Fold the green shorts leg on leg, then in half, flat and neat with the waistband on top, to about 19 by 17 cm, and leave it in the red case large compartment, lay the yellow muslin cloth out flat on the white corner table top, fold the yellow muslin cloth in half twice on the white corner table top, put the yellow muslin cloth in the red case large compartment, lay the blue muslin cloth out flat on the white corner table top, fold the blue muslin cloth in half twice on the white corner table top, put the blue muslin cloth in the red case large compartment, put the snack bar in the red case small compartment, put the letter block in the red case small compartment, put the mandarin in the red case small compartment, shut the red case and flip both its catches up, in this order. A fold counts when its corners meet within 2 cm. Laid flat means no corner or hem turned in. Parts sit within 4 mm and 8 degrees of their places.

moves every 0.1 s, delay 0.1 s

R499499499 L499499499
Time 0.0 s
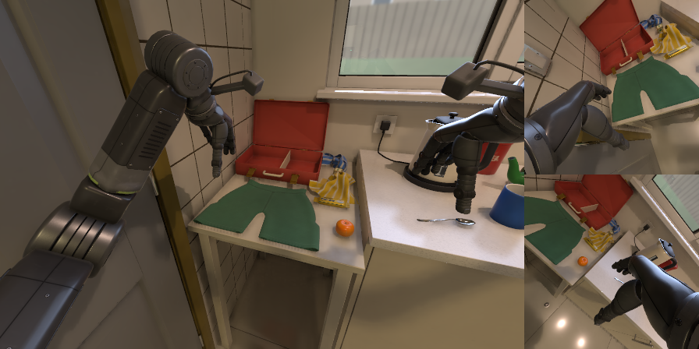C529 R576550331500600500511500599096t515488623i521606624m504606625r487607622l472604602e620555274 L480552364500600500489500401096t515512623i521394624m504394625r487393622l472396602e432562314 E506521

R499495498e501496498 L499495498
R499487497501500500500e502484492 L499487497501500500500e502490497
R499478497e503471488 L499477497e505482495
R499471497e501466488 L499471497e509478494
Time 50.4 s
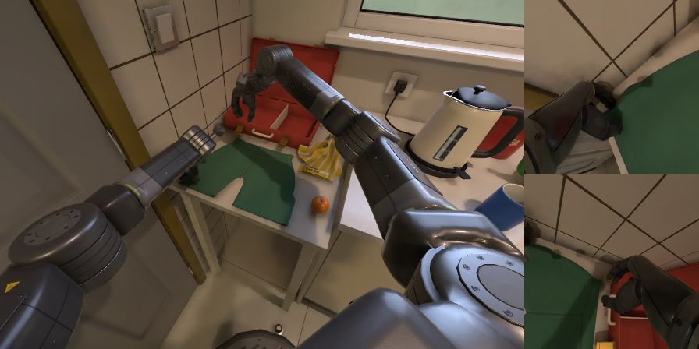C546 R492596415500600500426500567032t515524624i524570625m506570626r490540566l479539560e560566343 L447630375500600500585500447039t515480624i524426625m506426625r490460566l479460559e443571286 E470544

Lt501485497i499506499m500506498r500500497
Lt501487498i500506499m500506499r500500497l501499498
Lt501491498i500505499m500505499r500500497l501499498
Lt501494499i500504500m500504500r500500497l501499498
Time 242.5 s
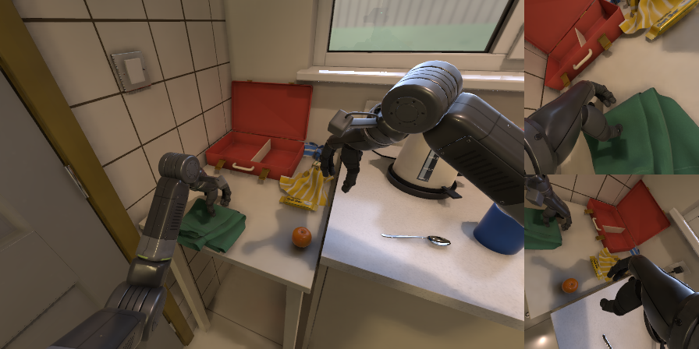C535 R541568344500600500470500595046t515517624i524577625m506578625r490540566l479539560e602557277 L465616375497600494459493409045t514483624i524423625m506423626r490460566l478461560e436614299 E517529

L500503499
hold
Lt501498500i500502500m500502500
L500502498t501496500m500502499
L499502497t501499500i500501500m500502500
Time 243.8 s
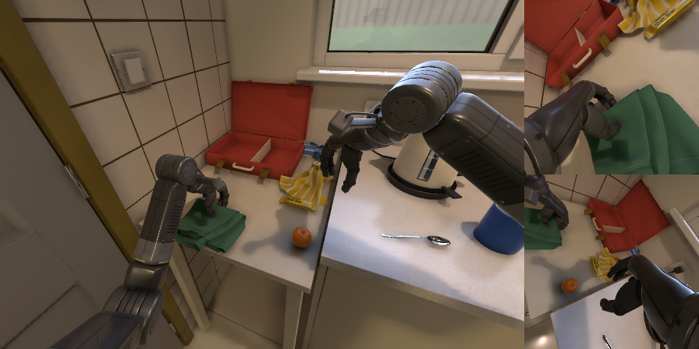C535 R541568344500600500470500595046t515517624i524577625m506578625r490540566l479539560e602557277 L464616373497600494459493409027t514475624i524432625m506433625r490460567l479461560e435615297 E517529

L499502496t501496500i500505500m500505500
L499502496t501496500i500506500m500505500
L499503496t501495500i500506500m500506500
Li500506499m500506499
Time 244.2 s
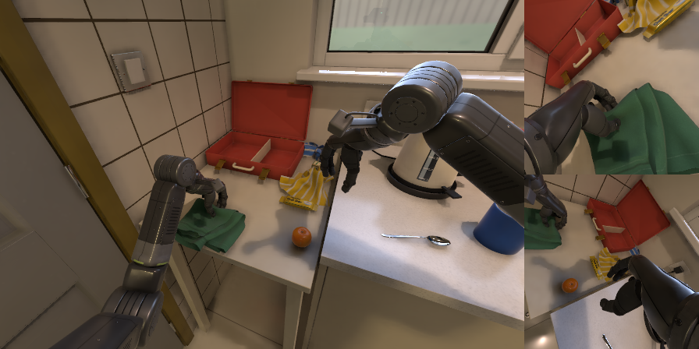C535 R541568344500600500470500595046t515517624i524577625m506578625r490540566l479539560e602557277 L463616372497600494459494409017t514470624i524439626m506438626r490460566l479461560e434615297 E517529

L500502498t501496500i500507499m500507499
Lt501495500i500507500m500507499
Lt501496500m500507499
Lt501499499i499508499m500508498
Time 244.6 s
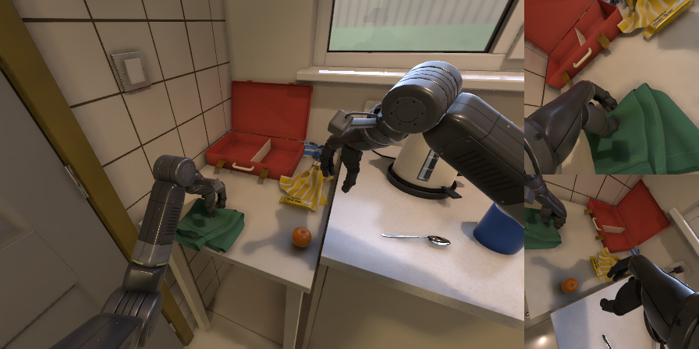C535 R541568344500600500470500595046t515517624i524577625m506578625r490540566l479539560e602557277 L463616372497600494459494409013t514470625i525443627m507441627r490460566l479461560e434615297 E517529

Li499509498m499503498
Lt501498499i499509498
Lt501488498i498506498m499507497l500500499
Lt502480495i497508496m499510496r500500497l500500497
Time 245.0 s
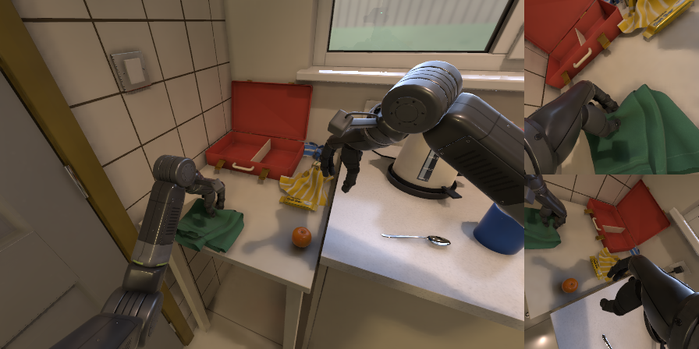C535 R541568344500600500470500595046t515517624i524577625m506578625r490540566l479539560e602557276 L463616372497600494459494409010t514471625i525448626m506443626r490460566l479461559e434615297 E517529

Lt503475492i496511495m499512494
Lr500500497l501500497
Lr500500497
Lt503480493r500500497l501499498
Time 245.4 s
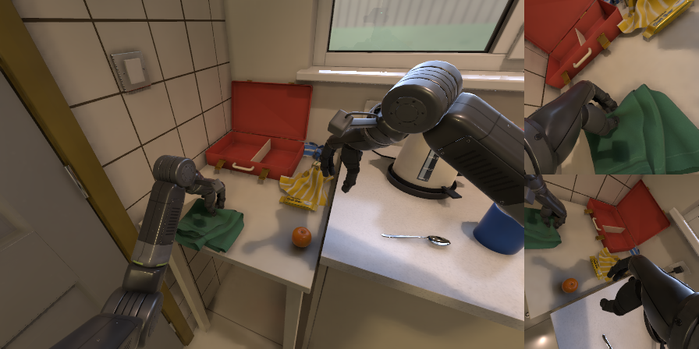C535 R541568344500600500470500595046t515517624i524577625m506578625r490540566l479539560e602557277 L463616371497600494459494409005t514466624i523447626m506445625r490460562l479461556e434615297 E517529

Lr500500497l500500498
Lr500500497l500500498
Ll500500498
Lr500499498l500499498
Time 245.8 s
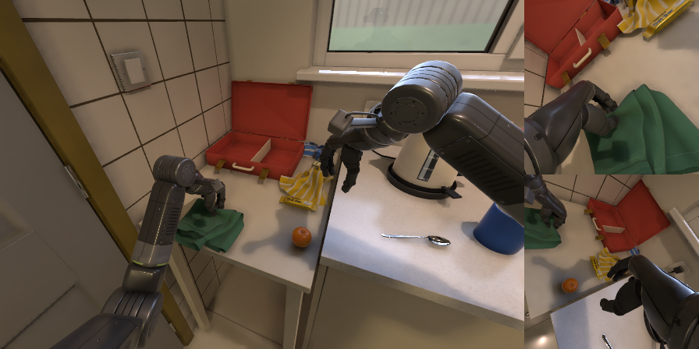C535 R541568344500600500470500595046t515517624i524577625m506578625r490540566l479539560e602557277 L463616371497600494459494409005t514466624i523447626m506445625r490460558l479460552e434615297 E517529

hold
Ll500499499
Lr499499499l500499499
L500499499
Lr500499499
L499499499r500498499
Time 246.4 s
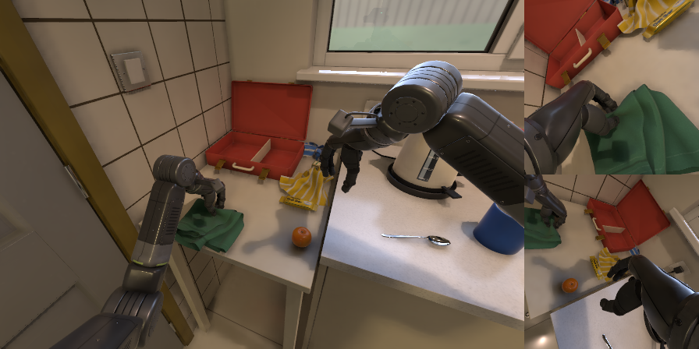C535 R541568344500600500470500595046t515517624i524577625m506578625r490540566l479539560e602557277 L463616372497600494459494409005t514466624i523448626m506445625r490458557l478458551e434615297 E517529

L499497499501500499500
L500494499
L500493499502500499500
L501491499
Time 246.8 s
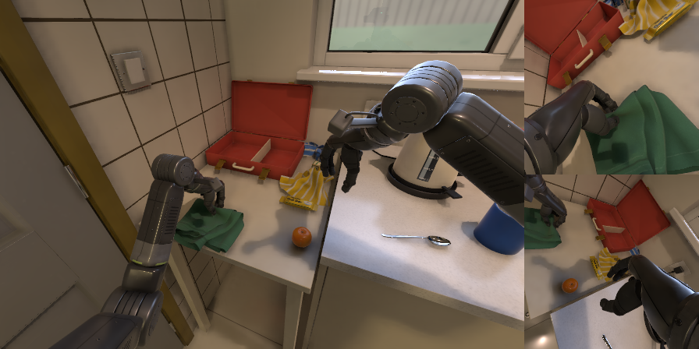C535 R541568344500600500470500595046t515517624i524577625m506578625r490540566l479539560e602557276 L463614372498600496458496409004t514466624i523448626m506446625r490457556l478458551e434615297 E517529

L501491500502500499500
L501490500503500499500
L501491500
L501490500502500499500
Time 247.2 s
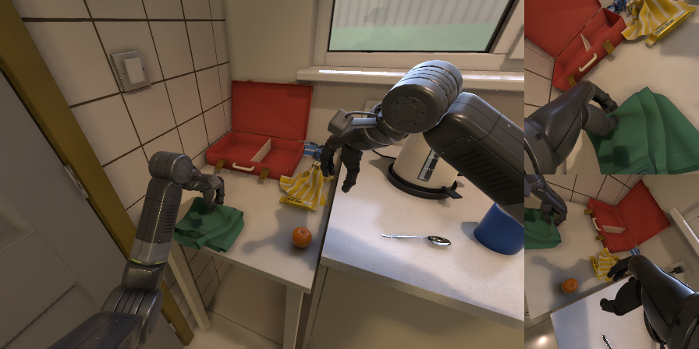C535 R541568344500600500470500595046t515517624i524577625m506578625r490540566l479539560e602557276 L463611372499600498458498409004t514466624i523448626m506446625r490457556l478458551e434614297 E517529

L501490500502500499500
L500490500502500499500
L501491500502500499500
L501492500502500499500
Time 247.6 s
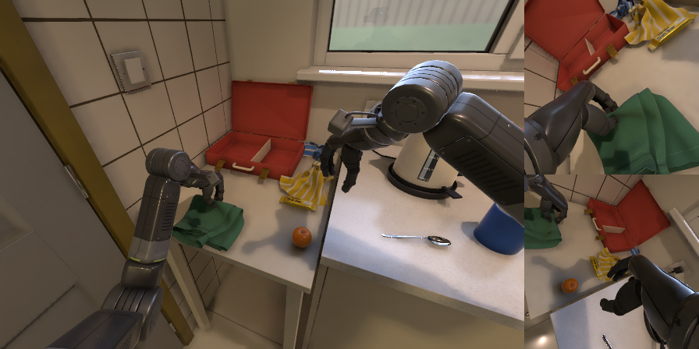C535 R541568344500600500470500595046t515517624i524577625m506578625r490540566l479539560e602557276 L464608372501600501458501409004t514466624i523448626m506446625r490457556l478458551e434613298 E517529

L501494500
L501495500501500500500
L500497499
hold
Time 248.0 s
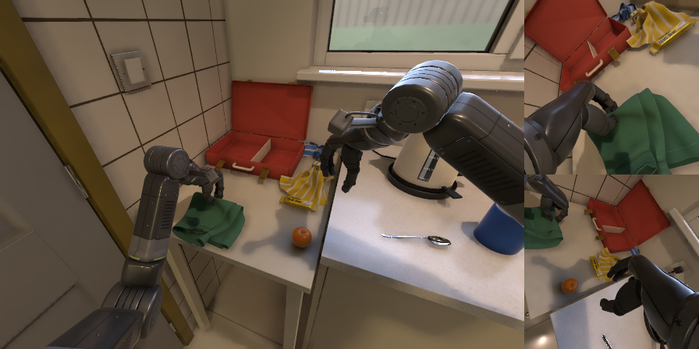C535 R541568344500600500470500595046t515517624i524577625m506578625r490540566l479539560e602557276 L464606373501600502458503409004t514466624i523448626m506446625r490457556l478458551e434613299 E517529

hold
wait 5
L498499501501498500500
L497499504501497500500
L496500508501495500500
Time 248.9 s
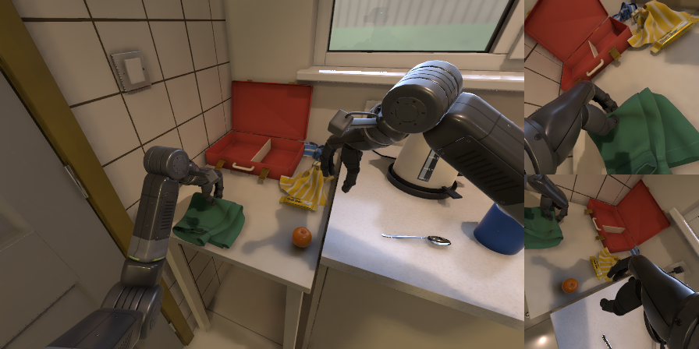C535 R541568344500600500470500595046t515517624i524577625m506578625r490540566l479539560e602557276 L463607374501600503460503408004t514466624i523448626m506446625r490457556l478458551e434613299 E517529

L496500511501494500500
L495501513502493500500
L494500514502493499500
L494499514502494499500
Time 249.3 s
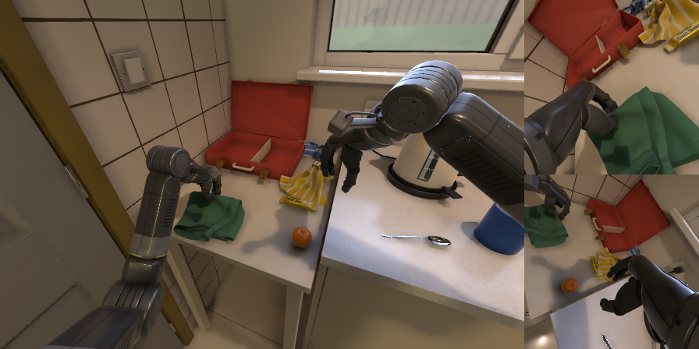C535 R541568344500600500470500595046t515517624i524577625m506578625r490540566l479539560e602557276 L461608379502600505469505405004t514466624i523448626m506446625r490457556l478458551e435612300 E517529

L493499515501496500500
L493499514501497500500
L492499514501497500500
L492499514
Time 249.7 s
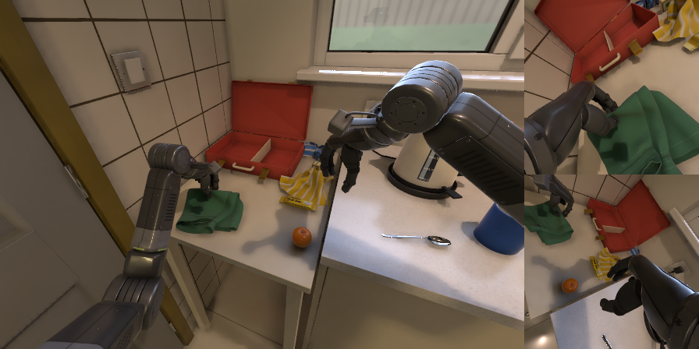C535 R541568344500600500470500595046t515517624i524577625m506578625r490540566l479539560e602557276 L458608385502600506474506404004t514466624i523448626m506446625r490457556l478458551e435610302 E517529

L492499514501498500500
L492499514501498500500
L492498514502498500500
L493498514502498500500
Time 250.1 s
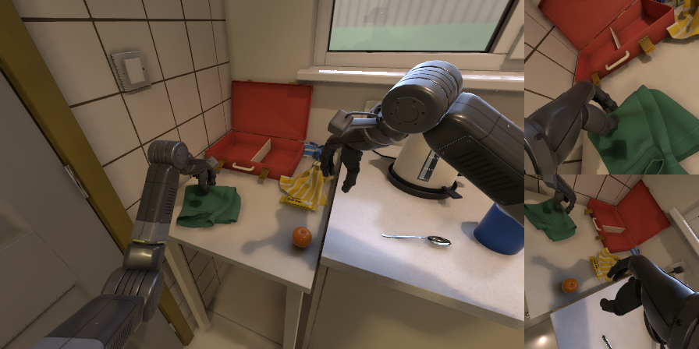C535 R541568344500600500470500595046t515517624i524577625m506578625r490540566l479539560e602557276 L454608392502600507476507403004t514466624i523448626m506446625r490457556l478458551e434607304 E517529

L495499514501498500500
L497498515501500500500
L498498515501503500500
L498497515501504500500
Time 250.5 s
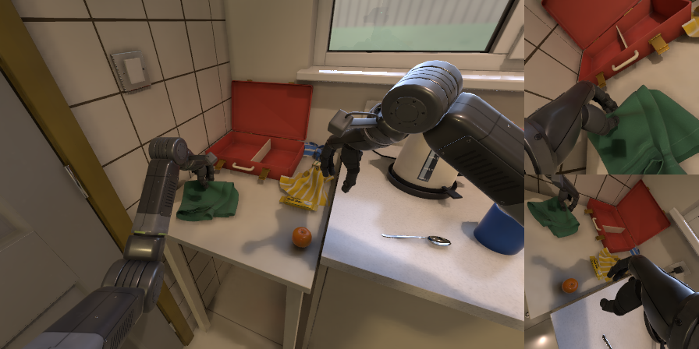C535 R541568344500600500470500595046t515517624i524577625m506578625r490540566l479539560e602557276 L452608398502600508476508403004t514466624i523448626m506446625r490457556l478458551e435603307 E517529

L498497516501505500500
L499496516502505500500
L501496515502505500500
L502495514502505500500
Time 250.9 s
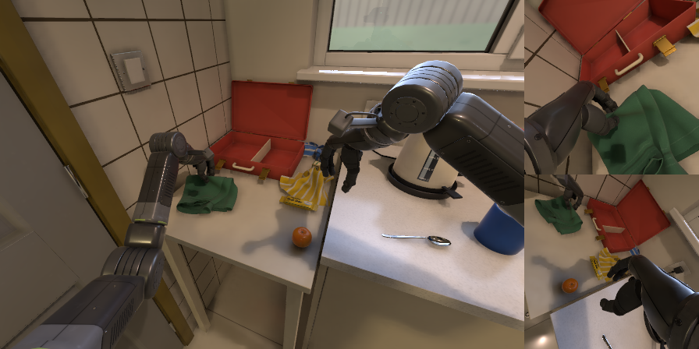C535 R541568344500600500470500595046t515517624i524577625m506578625r490540566l479539560e602557276 L452607405503600509470509405004t514466624i523448626m506446625r490457556l478458551e435598311 E517529

L504494514501504500500
L504492513501504500500
L505492511501504500500
L505492509502503500500
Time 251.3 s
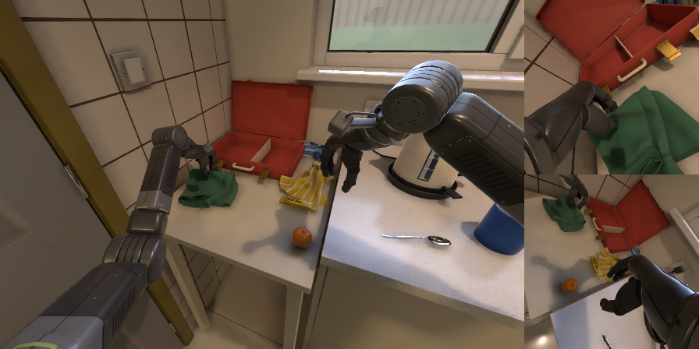C535 R541568344500600500470500595046t515517624i524577625m506578625r490540566l479539560e602557276 L453605411503600509464510407004t514466624i523448626m506446625r490457556l478458551e437592314 E517529

L505494506
L503496503501501500500
hold
hold
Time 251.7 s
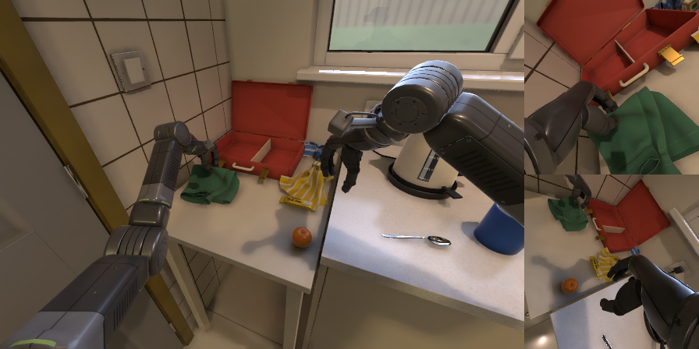C535 R541568344500600500470500595046t515517624i524577625m506578625r490540566l479539560e602557276 L454604413504599510462511408004t514466624i523448626m506446625r490457556l478458551e438589316 E517529

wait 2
L501495500501500499500
L501493501
L502489504502500499500
L503487506503500499500
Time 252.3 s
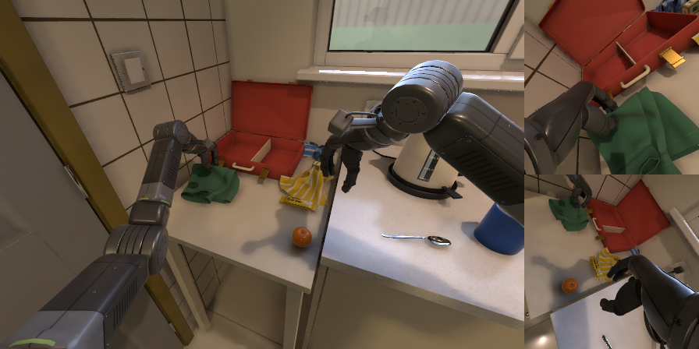C535 R541568344500600500470500595046t515517624i524577625m506578625r490540566l479539560e602557276 L454602414505599512462513408004t514466624i523448626m506446625r490457556l478458551e438588316 E517529

L503486507504500498500
L503488508504500498500
L504488509505500498500
L505489509505500498500
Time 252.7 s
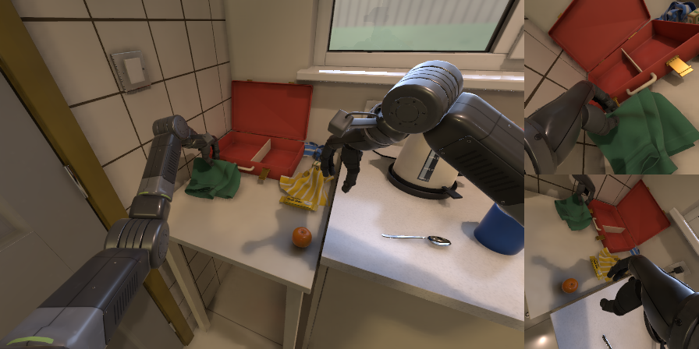C535 R541568344500600500470500595046t515517624i524577625m506578625r490540566l479539560e602557276 L456598418507598517463519409004t514466624i523448626m506446625r490457556l478458551e439585318 E517529

L505489509506500498500
L504490509506500498500
L504493508505500498500m500510495
L503494506
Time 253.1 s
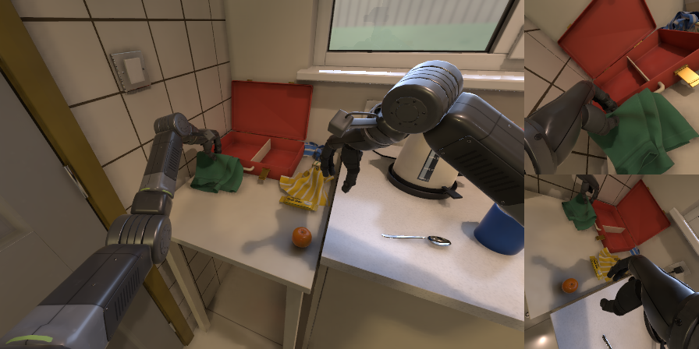C535 R541568344500600500470500595046t515517624i524577625m506578625r490540566l479539560e602557276 L457595423510597524463526411004t514466624i523448626m506446625r490457556l478458551e440583318 E517529

L502496502502500499500
Lt503480493
hold
hold
